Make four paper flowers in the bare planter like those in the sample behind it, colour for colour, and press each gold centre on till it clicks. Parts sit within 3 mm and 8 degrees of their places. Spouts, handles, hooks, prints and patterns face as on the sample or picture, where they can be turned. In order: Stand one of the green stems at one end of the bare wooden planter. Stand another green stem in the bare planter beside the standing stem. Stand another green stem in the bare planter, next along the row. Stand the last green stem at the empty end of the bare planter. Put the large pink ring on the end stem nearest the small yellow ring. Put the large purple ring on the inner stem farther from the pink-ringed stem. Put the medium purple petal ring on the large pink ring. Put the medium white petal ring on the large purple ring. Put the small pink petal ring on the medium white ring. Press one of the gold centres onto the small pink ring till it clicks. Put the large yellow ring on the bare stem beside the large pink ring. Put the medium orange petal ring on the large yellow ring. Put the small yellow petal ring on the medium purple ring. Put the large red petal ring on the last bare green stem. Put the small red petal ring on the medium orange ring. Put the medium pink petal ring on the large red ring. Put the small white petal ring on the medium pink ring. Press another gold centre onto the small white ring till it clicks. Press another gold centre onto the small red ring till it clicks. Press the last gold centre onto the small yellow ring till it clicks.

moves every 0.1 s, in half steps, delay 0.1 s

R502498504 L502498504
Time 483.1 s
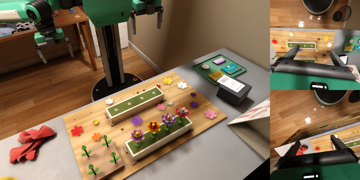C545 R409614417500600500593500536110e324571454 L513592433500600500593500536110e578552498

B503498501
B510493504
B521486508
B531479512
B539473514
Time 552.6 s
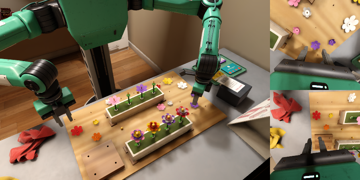C545 R434630339500600500579500561025e344575363 L572665392500600501551499586052e593587479

L499498503498498501500
L499502503
L500518504500500500500
L501536506500502500500
L500540504
L500534504e494510487
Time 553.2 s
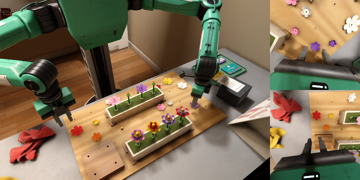C545 R434630339500600500579500561025e344575363 L572669392500600500551500586052e593589479

L499522503e495504489
L499510503e496506491
L499504503e498506495
Le498504496
hold
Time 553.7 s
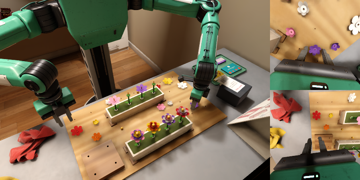C545 R434630339500600500579500561025e344575363 L572675393500600500551500586052e593591478

L499498503500500500497
L499498503500500500496
hold
L500498500500500500497
hold
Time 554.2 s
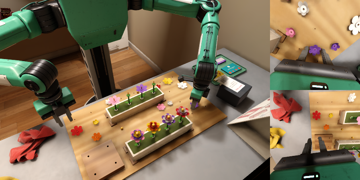C545 R434630339500600500579500561025e344575363 L572675393500600500551500586048e593591479

L499498503500500500497
hold
L499498503499500498497
hold
L501498502500500500497
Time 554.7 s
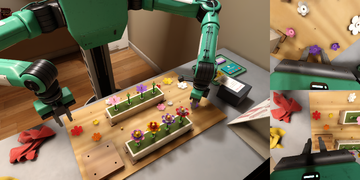C545 R434630339500600500579500561025e344575363 L572675393500600500551500586039e593591478

hold
hold
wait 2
L499498503500500500497
L498498501500500500496
L498498501500500500508
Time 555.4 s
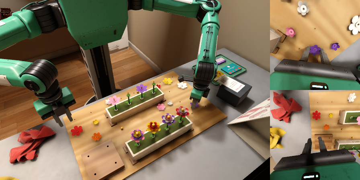C545 R434630339500600500579500561025e344575363 L572675393500600500551500586037e593591478

hold
L499500503500500500508
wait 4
L498480501
L494460501500502500500
L478436499498508501500
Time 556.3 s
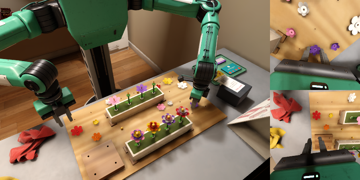C545 R434630339500600500579500561025e344575363 L572674392500600501551499586036e593590478

L460424498500512500500
L441426496500512500500
L424434492500514500500e489472470
Re505500498 L414444490500514500500e484472459
L410452490500514500500e481476454
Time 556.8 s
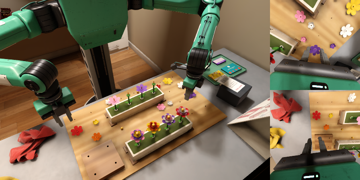C545 R434630339500600500579500561025e344574363 L559655391500600500559500580036e592583476

L409460492502514499500
L407458489501514502500
L406464490501514502500
L404468490500514500500
L402472491500512500500e460482439
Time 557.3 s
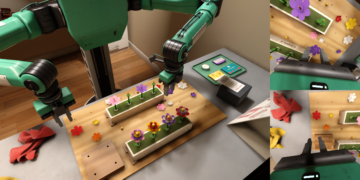C545 R434630339500600500579500561025e344575363 L534644387500600500570500572036e586578463

L404474490498512501500
L404476490498514501500
L402478491500514500500
L401480489500514500500
L402484491501514502500e442492443
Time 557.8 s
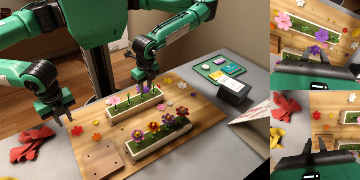C545 R434630339500600500579500561025e344575363 L506637383501600500578499562036e574574446

L402486491499514503500
L404490490498512501500
L413498493500512500500
L430504494500510500500
L457512497498506501500
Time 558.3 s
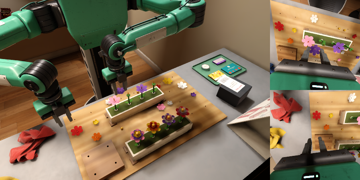C545 R434630339500600500579500561025e344574363 L479635380501600501586499552036e556573431

L483518501
L497516503
L501508502
L501502502
hold
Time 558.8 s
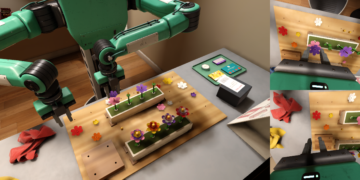C545 R434630339500600500579500561025e344574363 L473638379500600500587500549036e552576428

hold
hold
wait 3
L503498503
hold
hold
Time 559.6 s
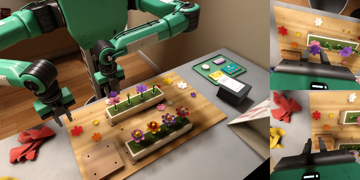C545 R434630339500600500579500561025e344574363 L474639379500600500587500549036e552576428

hold
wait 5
L499506498e494502496
L498512496e494506496
L499516498e494508496
L500518500
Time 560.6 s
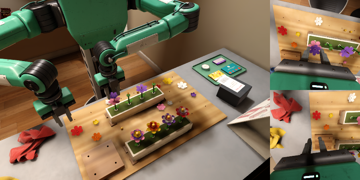C545 R434630339500600500579500561025e344574363 L473640378500600500587500549036e551576427

L501516502
L502516504
L502514504
L502510504
hold
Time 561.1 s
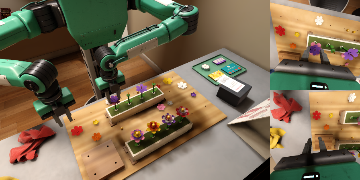C545 R434630339500600500579500561025e344574363 L474645378500600500587500549036e551579427

hold
hold
L501498502500500500512
hold
hold
hold
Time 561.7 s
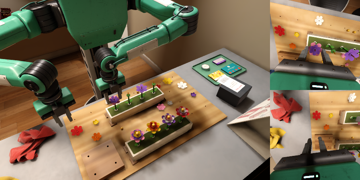C545 R434630339500600500579500561025e344574363 L474646378500600500587500550048e551579427

hold
hold
L502480504
L497464508500502500500
L484474533500512500500
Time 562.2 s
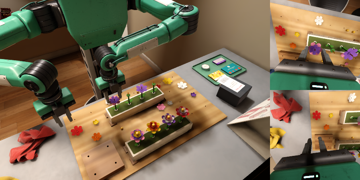C545 R434630338500600500579500561025e344574363 L474643378500600500587500549048e551578427

L470498561500522500504
L465522575500526500500e497510497
L465540575500528500500e494518496
Re505504498 L468554567500528500500e490530493
L472564556501528502500e491538495
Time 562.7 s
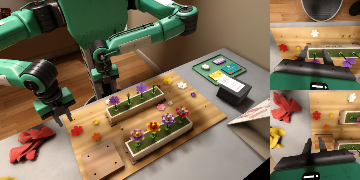C545 R434630339500600500579500561025e344574363 L465648394501600500596499529052e551579427

L482562539501524502500
L488556523500520500500
L496542511500512500500
L500526504
L502514504
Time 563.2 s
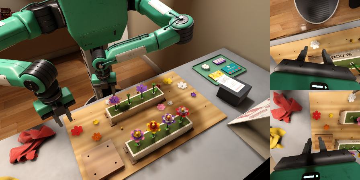C545 R434630339500600500579500561025e344575363 L461663401500600500599500512052e548588426

L502506504
L501502502
hold
hold
Re503492497 L499512503
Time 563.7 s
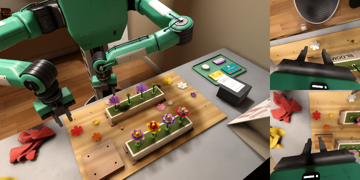C545 R434630339500600500579500561025e344575363 L461665401500600500599500512052e548589426

L499528503500502500500
L501536502
L500536500
L500526500
L499518503
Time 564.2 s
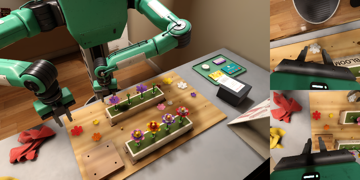C545 R434630338500600500579500561025e344573363 L461673401500600501599500511052e546593426

L499510503
L501506502
hold
hold
L502498504500500500497
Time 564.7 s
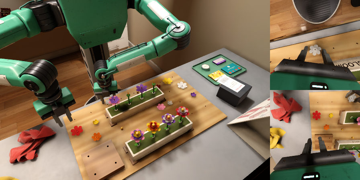C545 R434630339500600500579500561025e344573363 L461675401500600500599500511052e546595426

L502498504500500500496
L501498502500500500497
hold
L499498503498500501497
hold
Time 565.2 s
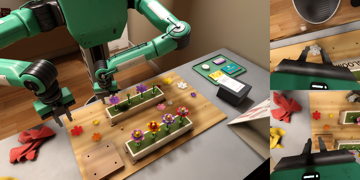C545 R434630339500600500579500561025e344573363 L461675401500600500599500511042e546595426

L502498504500500500497
hold
L501498502500500500497
hold
hold
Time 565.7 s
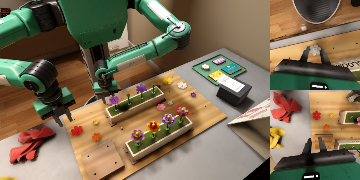C545 R434630339500600500579500561025e344573363 L461675401500600500599500511038e546595426

hold
L501482502500498500500
L503462503500496500497
L512438501500492500496
L522420499500486500508e525452506
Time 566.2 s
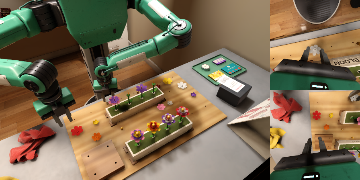C545 R434630338500600500579500561025e344573363 L462670401500600500599500513036e547593426

L538414496500484500500
L553418496500482500500
L565426493500482500500
L571434492499482498500
L577442492499482498500
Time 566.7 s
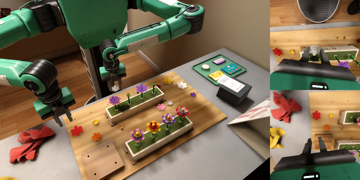C545 R434630339500600500579500561025e344574363 L475648399500600500596500529036e558580432

L582448492500482500500e554464548
L586456492500482500500
L586466492502484499500
L579480491502486499500
L565494493500488500500
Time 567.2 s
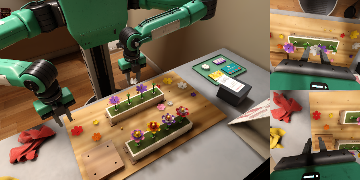C545 R434630339500600500579500561025e344574363 L498636396500600500590500544036e573572446

L538508496499492498500
L513516501499496498500
L501514502
L499510503
hold
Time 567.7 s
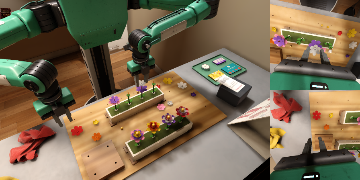C545 R434630338500600500579500561025e344574363 L505639395500600500587499549036e578573451

hold
hold
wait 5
L503506503
L503514503
L502516504
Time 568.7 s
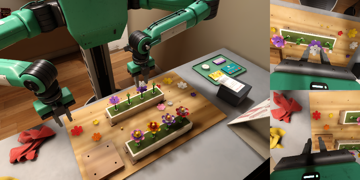C545 R434630339500600500579500561025e344574363 L505640396501600500587499549036e578574451

L502516504
L500516504
L499516503
L499512503
L501508502
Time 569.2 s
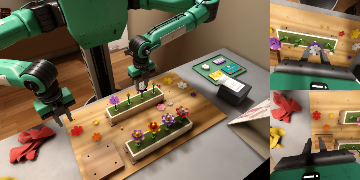C545 R434630339500600500579500561025e344574363 L505645396501600500587499549036e578577451

hold
L502500504
hold
hold
L501498502500500500512
hold
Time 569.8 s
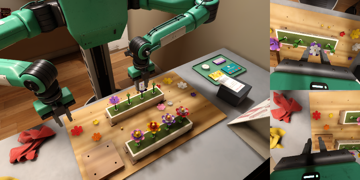C545 R434630339500600500579500561025e344574363 L505646396500600500587499549039e578578451

hold
hold
hold
hold
L501476502
L509456500e505474506
